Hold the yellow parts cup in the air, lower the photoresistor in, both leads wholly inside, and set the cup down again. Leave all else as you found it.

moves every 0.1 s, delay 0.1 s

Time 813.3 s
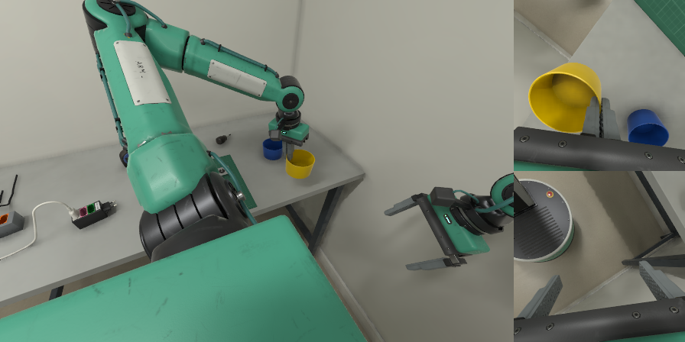C544 R579612306457588521503478598110e625555204 L531611374511599504420507560002e437523364

R469504524504511515500 L508499494
R473504525504511514500
R475502524505511514500
R476501524505511514500 L500498499
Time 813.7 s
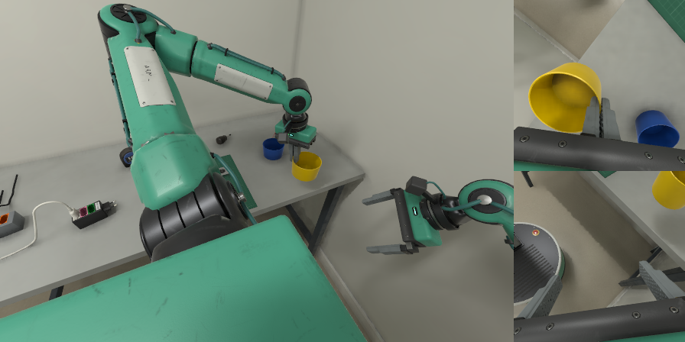C544 R566614318443574535526476593110e623565208 L534611372512599504420507560002e439525365

R479500525505511514500
R480500526505511514500
R482499526505511514500
R484498526504511514500
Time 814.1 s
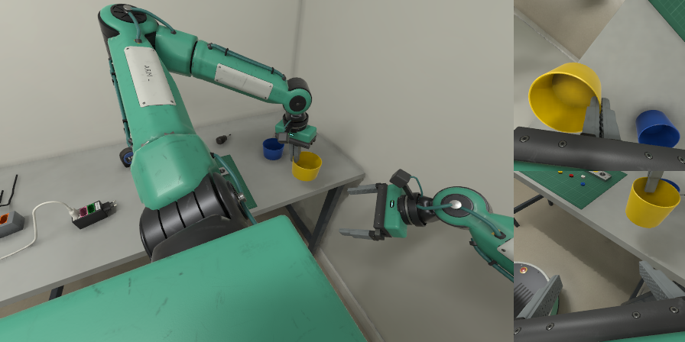C544 R558614330436559549546478586110e621575213 L534611373512599504420507560002e439525365

R485498526504511514500
R488498525505511514500
R489497524505511514500
R491496524505511514500e489522510
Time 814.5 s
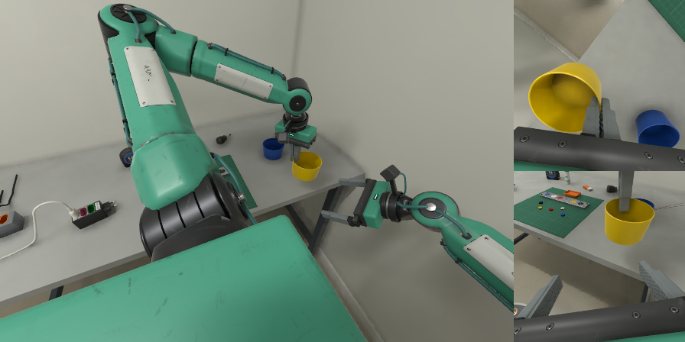C544 R553614340434544561561484578110e617586216 L534611373512599504420507560002e439525365

R493496524504511514500
R494497524504511514500
R496497522504511513500
R496497520504511512500
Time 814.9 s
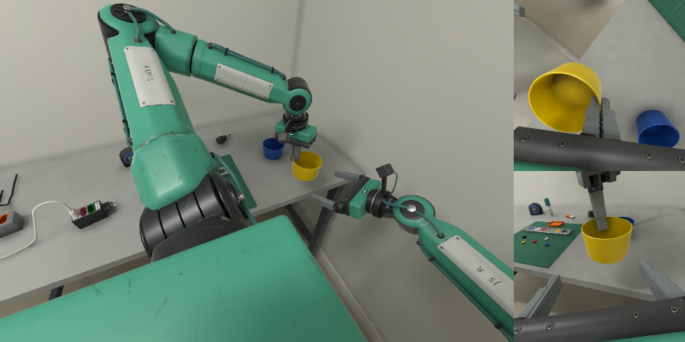C544 R550613350437527573575494566110e611595220 L534611372512599504420507560002e439525365

R498497515504509510500
R499498510503506507500
R500499504502503504500
hold
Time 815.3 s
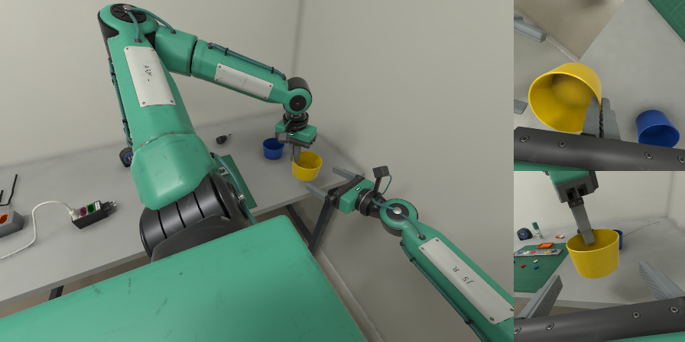C544 R550612356442517580581500559110e608601222 L534611372512599504420507560002e439525365

R499499498500500500500
R499498498
hold
hold
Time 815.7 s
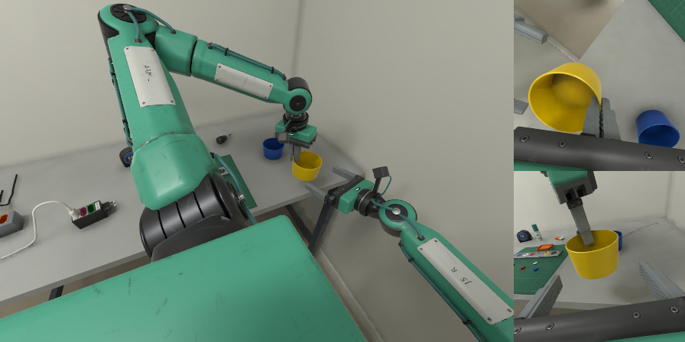C544 R550612356442518580581500559110e608601222 L534611372512599504420507560002e439525365

hold
R499498498
hold
R499498498
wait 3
R495497503
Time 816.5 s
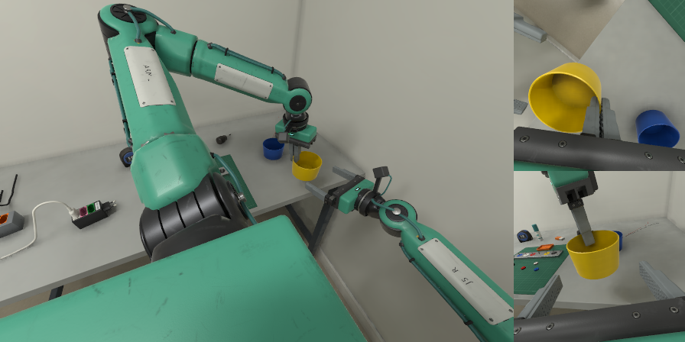C544 R550612355442518580581500559110e608600221 L534611372512599504420507560002e439525365

R490496508
R484495514
R480494519
R479495522
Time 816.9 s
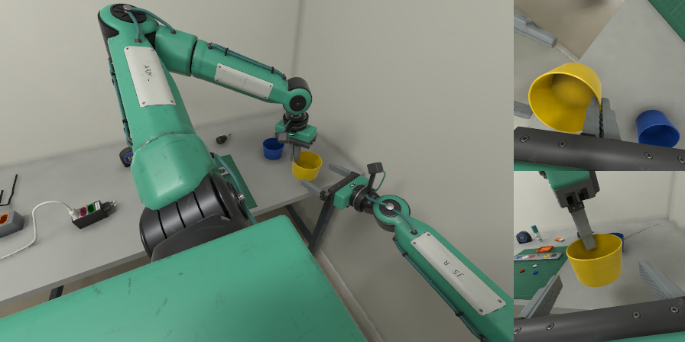C544 R545610360442518580581500559110e604599228 L534611373512599504420507560002e439525365

R480497522
R485498517
R490498511
R495498505
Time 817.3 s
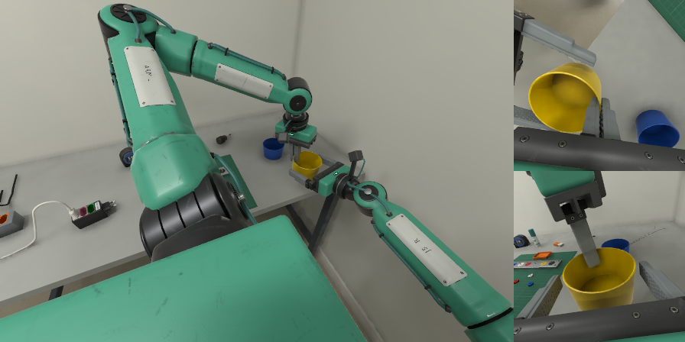C544 R538610369442518579581500559110e597598236 L534611372512599504420507560002e439525365

hold
hold
R500499498500500500460
R500499499500500500460
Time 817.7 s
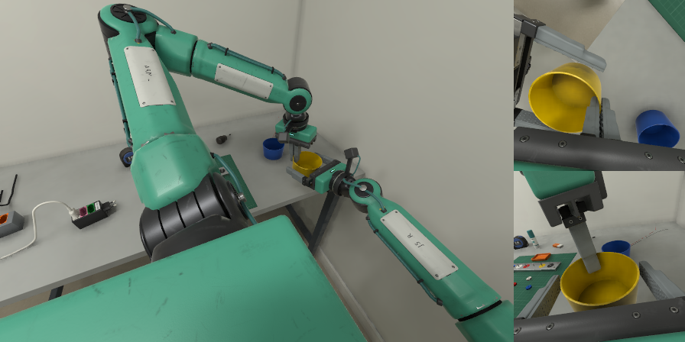C544 R537609370442518580581500559110e597598236 L534611372512599504420507560002e439525365

R499499499500500500460
R498499498500500500490
R498499498500500500490
R498499498501500500490
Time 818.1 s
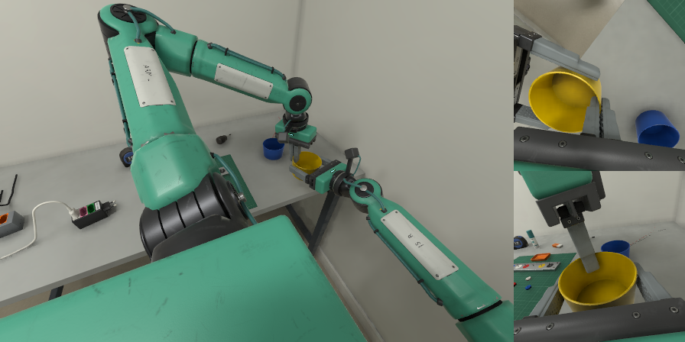C544 R538610370442518580581501559088e597598236 L534611372512599504421507560002e439525365

hold
hold
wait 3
L500499499500499500526
hold
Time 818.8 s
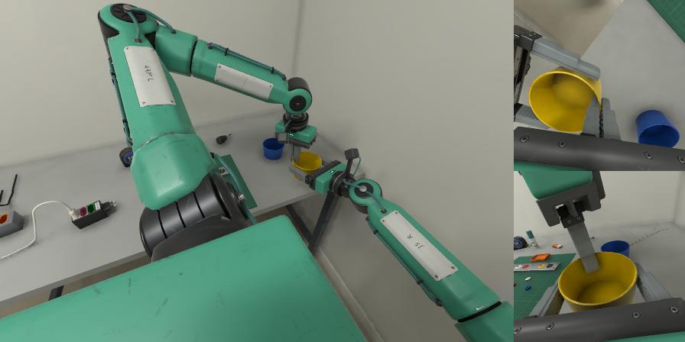C544 R538610370442517580581501558088e597599236 L534611372511599504420507560002e439525365

hold
hold
hold
hold
hold
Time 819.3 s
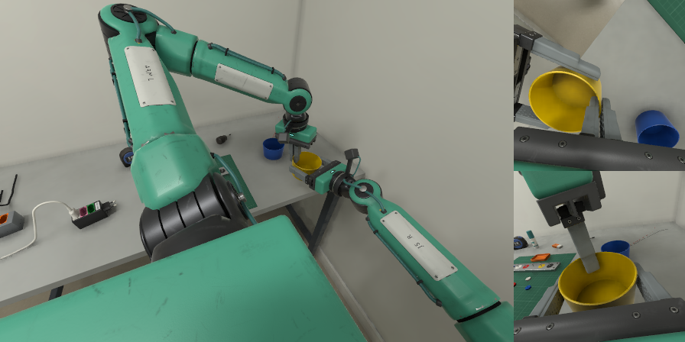C544 R537610370442517580581500559088e597599236 L534611372512599504420507560025e439525365

hold
L500495499
L500488499
L498479501
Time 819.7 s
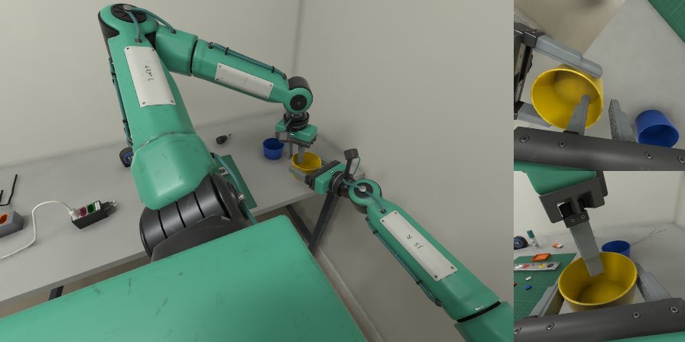C544 R537610370442517580581500559088e597599236 L534609372512599504420507560028e439525365

L497470504
L495474517
L491489535500498501500
L487503547499495502500
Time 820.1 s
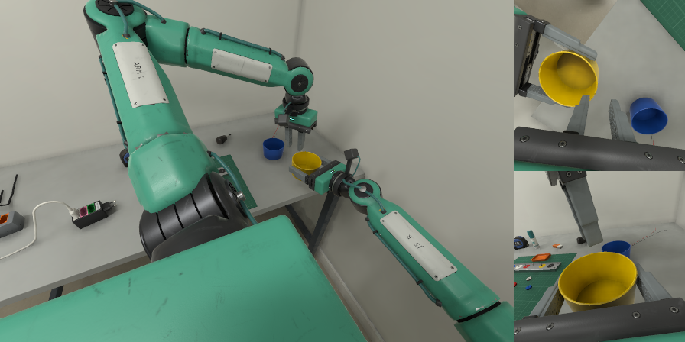C544 R537610370442517580581500559088e597599237 L532600381511599504419507559028e437523363

L486509551499493503500
L486510551499492503500
L486510550499492503500
R500498498 L485511550499492503500
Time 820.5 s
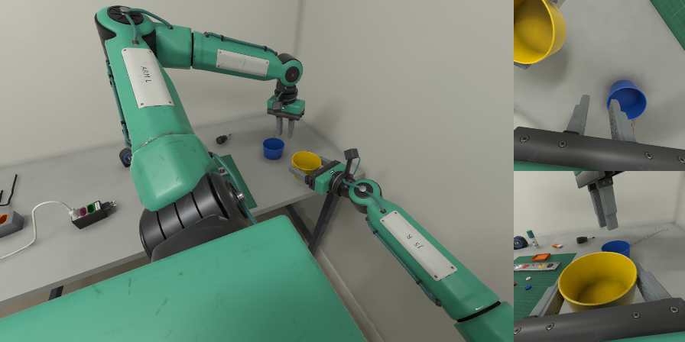C544 R537610370442517580581500559088e597599236 L526605405506600502413504548028e439527366

L485511550499492503500e513518514
L486512550499492503500e515521515
L487513549499492503500
L488517542500493503500
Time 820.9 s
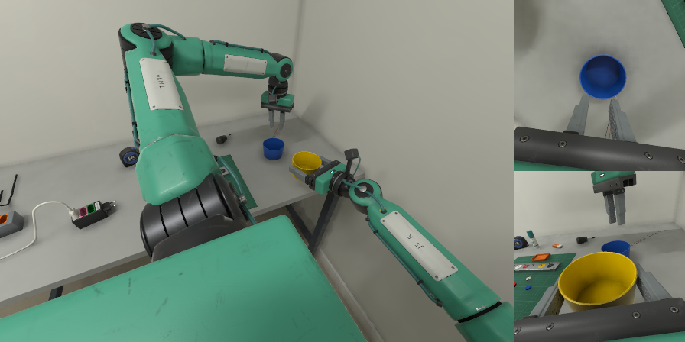C544 R537610370442517580581500559088e597598236 L521610424502600500408502539028e444536371

L491522532500495502500
L494527520500497502500
L496530510
L497532504
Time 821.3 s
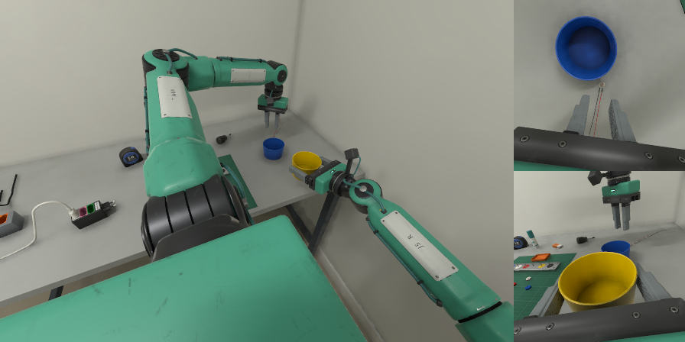C545 R537610370442517580581500559088e597598236 L518622434500600499406500534028e447548376

L499532501
L499529499
L499523498
L499512498
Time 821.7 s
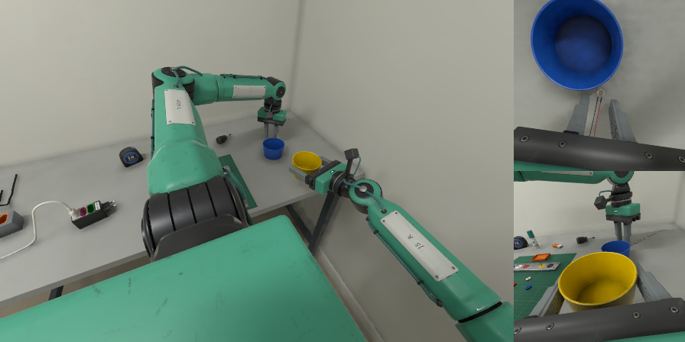C545 R537610370442517580581500559088e597598236 L518634435499600499406500534028e448557377

hold
hold
hold
L498499498
hold
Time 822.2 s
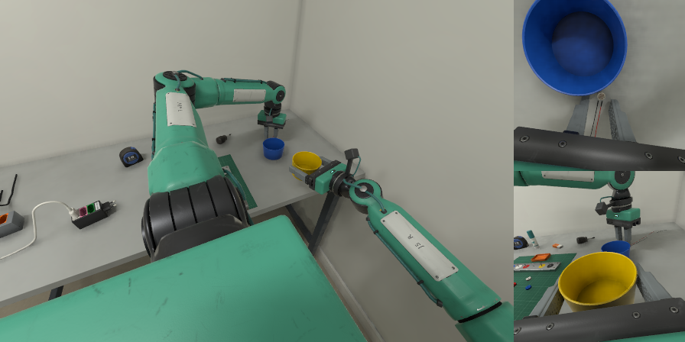C545 R537610370442517580581500559088e597599236 L518636435500600500406500534028e448558377

L497499497
hold
hold
hold
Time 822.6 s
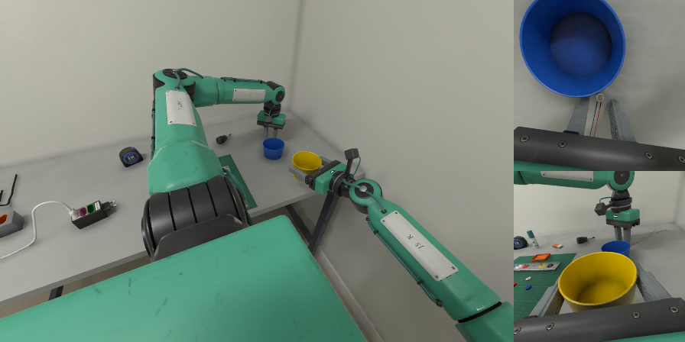C545 R537610370442517580581500559088e597599236 L517636435499600500406500534028e448557377

hold
L498499498
L497501497
L497503496
L497504496
L497504497
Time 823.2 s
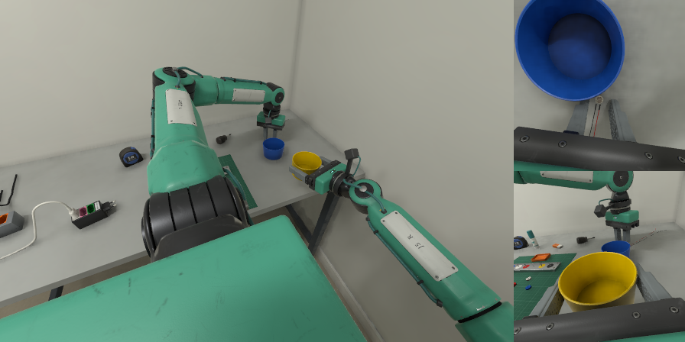C544 R537609370442517580581500559088e597599236 L517638434499600500406500534028e448555377

L498503498
L499502498
L499502498
L498502498
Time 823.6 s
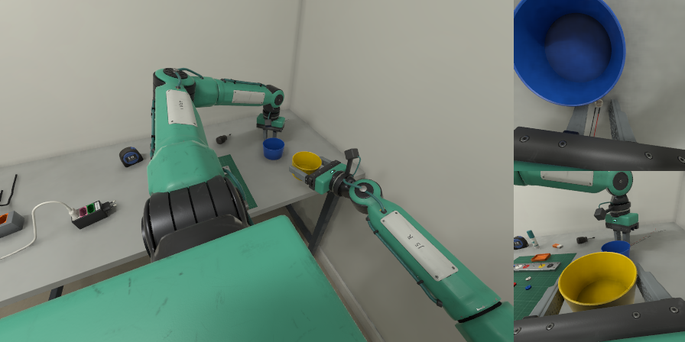C544 R537609370442517580581500559088e597599236 L517639434500600500406500534028e448557377

L498502498
L498498498
hold
hold
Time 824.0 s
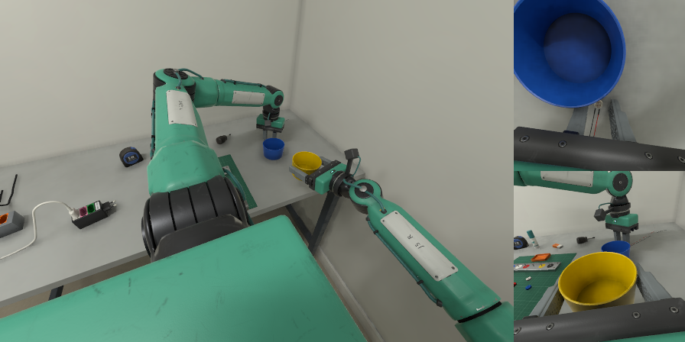C545 R537610370442517580581500559088e597599236 L516639434500600500406500534028e448556377

L499498498
hold
hold
L499499498500500500472
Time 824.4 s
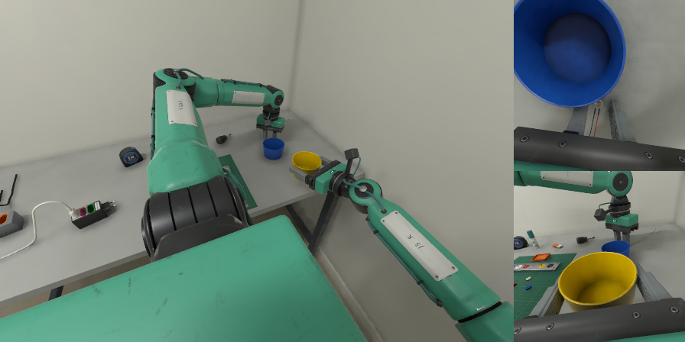C545 R537609370442517580581500559088e597599236 L517639434500600500406500534028e448556377

hold
hold
hold
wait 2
L498494499501507499500
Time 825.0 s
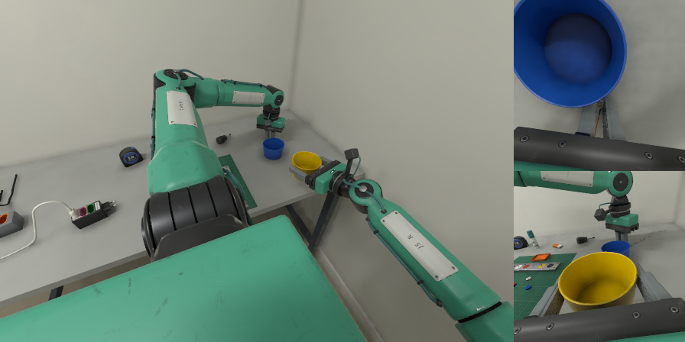C544 R537609370442517580581500559088e597599236 L517639434500600500406500534011e448557377

L498488500501515499500
L498480499501519500500
L498474499500519500500
L499467500500519500500
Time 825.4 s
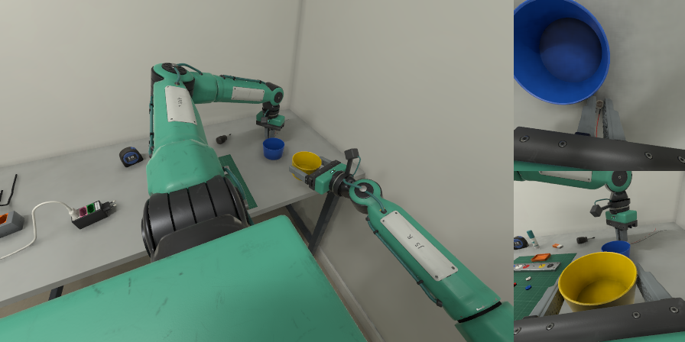C545 R537609370442517580581500559088e597599236 L516634435500600501416500554011e447550376

L499462500500519500500
L501455499500519500500
L502450498500519500500e500486497
L503447496500519500500e502486498
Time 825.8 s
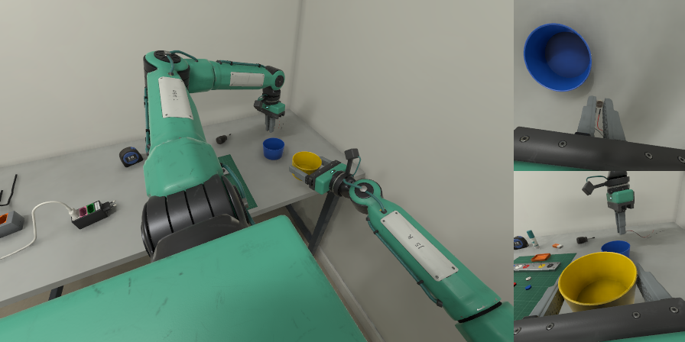C545 R537609370442517580581500559088e597599236 L517617435501600500434500575011e447544375

L505446494500519500500e503486498
L508448491500519500500e505486498
L509451490500518500500e507484498
L509459489500519500500
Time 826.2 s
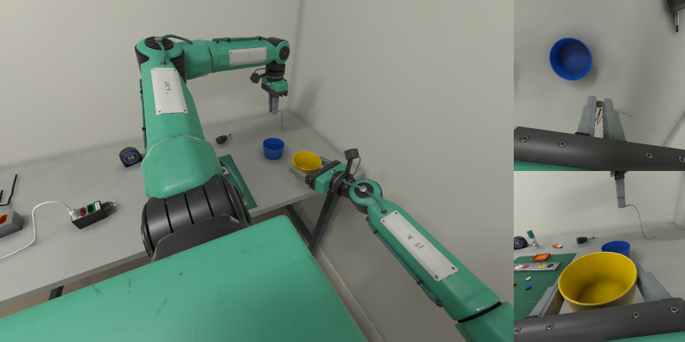C545 R537609370442517580581500559088e597598236 L521593433501600500460500592011e448536373

L507468490500519500500
L505477491500519500500
L503482493500518500500
L503485493500519500500
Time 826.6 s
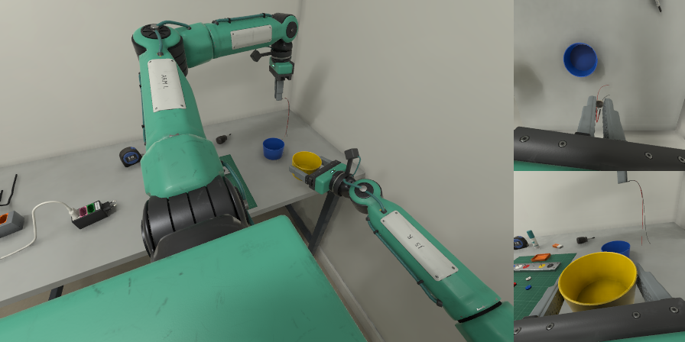C544 R537609370442517580581500559088e597598236 L523583430501600500484500599011e449533372

L502487493500519500500
L503486493500518500500
L503484492500518500500
L505478488500519500500
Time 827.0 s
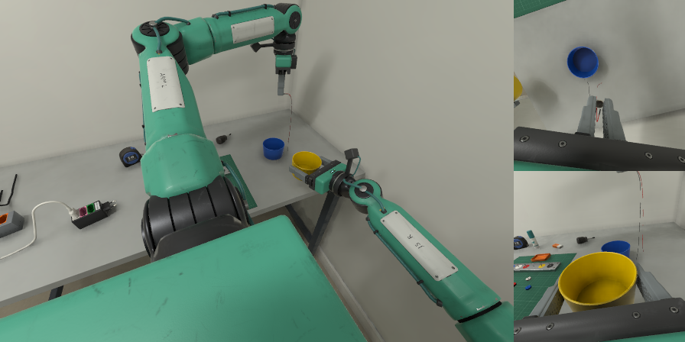C545 R537609370442517580581500559088e597598236 L525578428500600500511500599011e450531372

L507472484500519500500
L508464478500519500500
L509460473500519500500
L509458468500519500500e504478491
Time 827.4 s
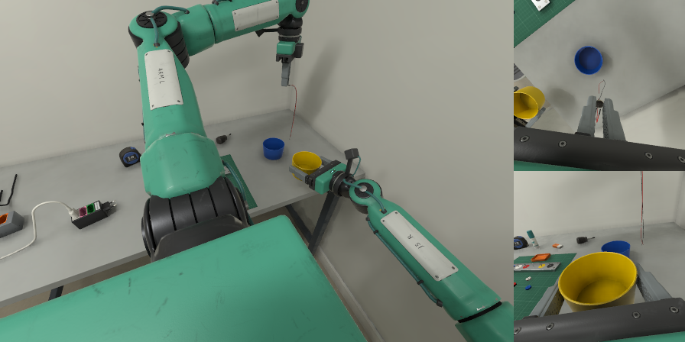C545 R537609370442517580581500559088e597598236 L528565421500600500539500592011e451525370

L509460465500519500500e503479491
L509464462500518500500e502480491
L508468460500518500500e501474486
L508475457499519500500e500477486
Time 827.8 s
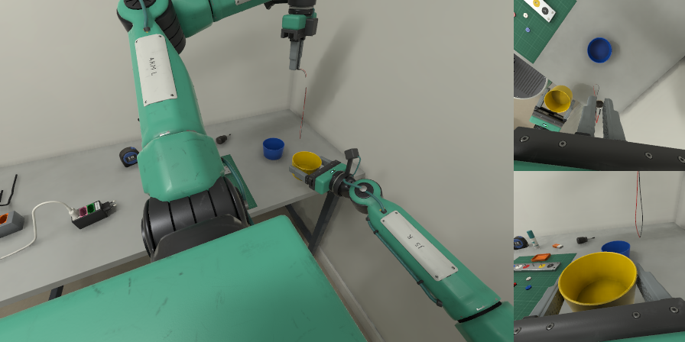C544 R537610370442517580581500559088e597599236 L532549407500600500563500578011e451515365

L509480455499519500500
L509486458500519500500
L508490462500519500500
L506495468499518500500
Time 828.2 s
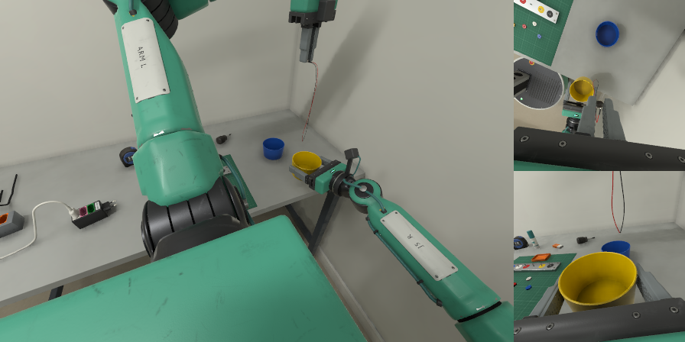C544 R537609370442517580581500559088e597598236 L537541387500600500584500555011e450511362

L505499473499519500500
L504501479500519500500e501499500
L502501485500517500500e500492494
L501499491500511499500e500492494
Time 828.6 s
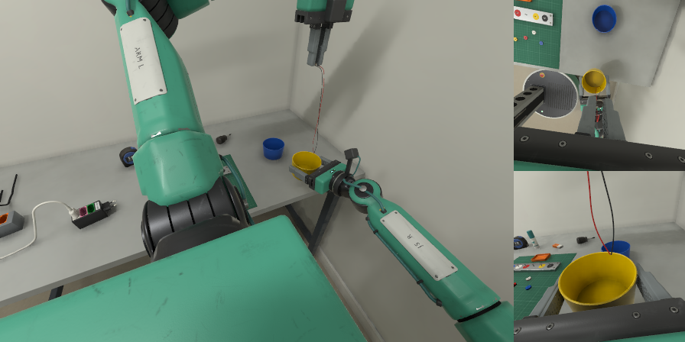C544 R537609370442517580581500559088e597599236 L539542379500600500595500530011e450509361

hold
hold
hold
L499499499500500500500
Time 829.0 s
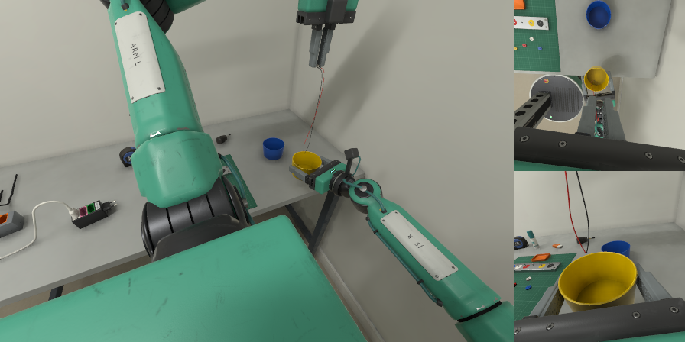C544 R537609370442517580581500559088e597598236 L539542378500600499596500527011e450508360

hold
hold
hold
hold
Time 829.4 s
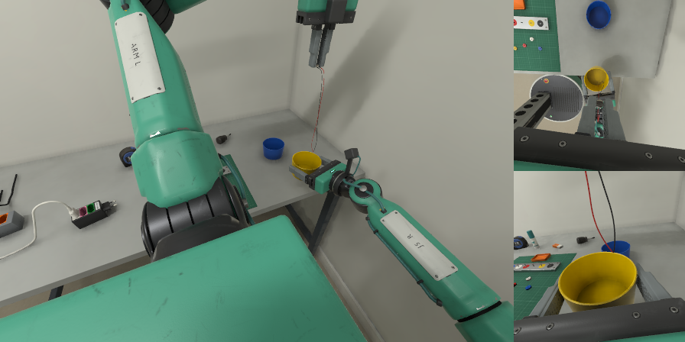C544 R537609370442517580581500559088e597598236 L539542378500600499596500526011e450509360

hold
hold
hold
hold
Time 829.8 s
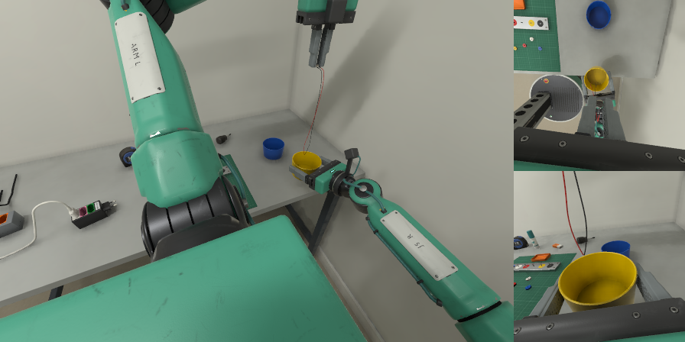C544 R537609370442517580581500559088e597598236 L539542378500600499596500526011e450509360

hold
hold
hold
hold
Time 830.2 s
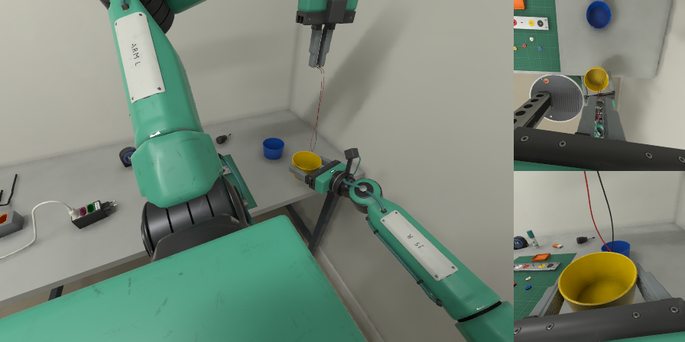C544 R537609370442517580581500559088e597598236 L539542378500600499596500526011e450509360

hold
hold
hold
hold
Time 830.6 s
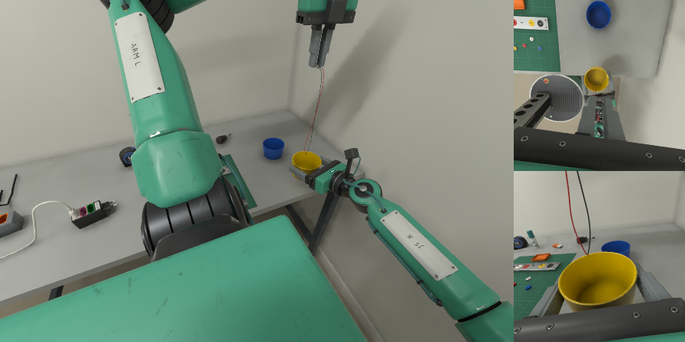C544 R537609370442517580581500559088e597598236 L539542378500600499596500526011e450509360

hold
hold
hold
hold
